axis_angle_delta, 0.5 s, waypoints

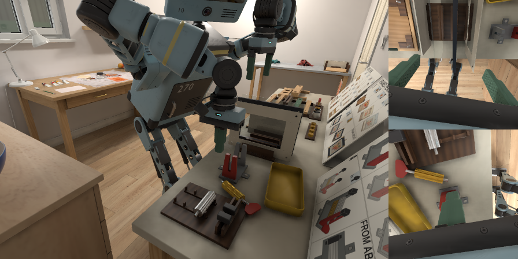R 498 -290 125, 1 0 -100, -98 -22 -1, 0. L 432 0 288, 0 0 -100, 0 -100 0, 110. Base. Camera 806 -724 421, -62 66 -42, 72 69 3

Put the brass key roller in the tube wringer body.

right position: 1.1 -0.1 -0.4; rotation: 0.01 0.00 1.00 7.8; gripper: 3.3
left position: 0.0 0.0 0.0
base: 0.0 0.0 0.0
